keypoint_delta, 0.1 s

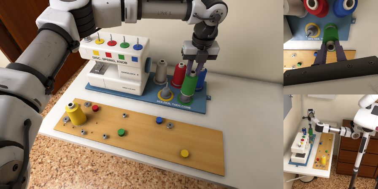R 191 412 464, 0 100 0, 100 0 -3, 24. Base. Camera 588, -1 76 65, 100 1 0

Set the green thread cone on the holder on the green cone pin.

R499511499504500500495500500 B500500500
